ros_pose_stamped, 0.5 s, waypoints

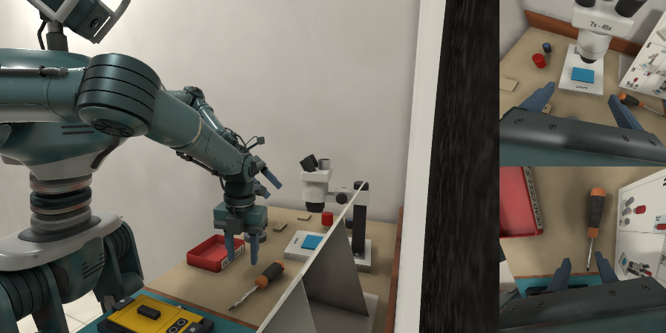R 407 86 94, -1 8 -100, 100 0 -1, 45. L 399 373 176, 74 -5 -67, -9 -100 -2, 100. Base. Camera 635 -503 418, -33 93 -18, 94 33 -2
right_pose: {position: {x: 0.4066, y: 0.0856, z: 0.0936}, orientation: {x: -0.708, y: -0.705, z: -0.025, w: 0.031}}
right_gripper: {position: 0.0450}
left_pose: {position: {x: 0.3993, y: 0.3730, z: 0.1765}, orientation: {x: 0.914, y: -0.044, z: 0.404, w: 0.010}}
left_gripper: {position: 0.0999}
base: {forward: 0.0000, left: 0.0000, turn_left: 0.000}

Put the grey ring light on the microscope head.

right_pose: {position: {x: 0.4067, y: 0.0856, z: 0.0936}, orientation: {x: -0.708, y: -0.705, z: -0.025, w: 0.031}}
left_pose: {position: {x: 0.3312, y: 0.3867, z: 0.0631}, orientation: {x: 0.988, y: -0.074, z: 0.132, w: 0.010}}
base: {forward: 0.0001, left: 0.0001, turn_left: 0.000}
